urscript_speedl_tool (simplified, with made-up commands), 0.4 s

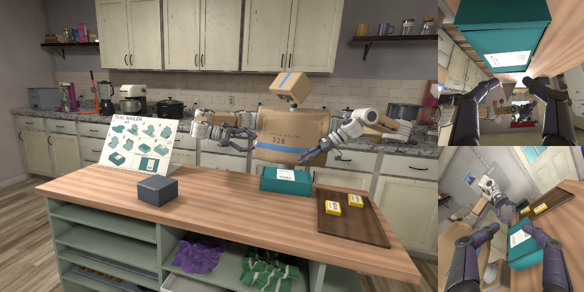R 152 245 962, 97 13 -19, -23 67 -70, 39, tips 0 -28 146, 0 27 147. L 374 324 969, -72 67 19, -26 -1 -97, 41, tips 0 29 146, 0 -29 147. Base. Camera 468, 1 27 96, 100 -3 0

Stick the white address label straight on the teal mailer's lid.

right: speedl(in_tool([0.000, 0.000, 0.001, 0.00, 0.00, 0.00]), a=5)
right: rq_move(176)
right: set_thumb([0.000, 0.000, 0.000])
right: set_index([0.000, 0.000, 0.000])
left: speedl(in_tool([0.039, -0.044, -0.184, 0.00, 0.00, 0.00]), a=5)
left: rq_move(174)
left: set_thumb([0.000, 0.000, 0.000])
left: set_index([0.000, 0.000, 0.000])
set_base([0.000, 0.000, 0.000])
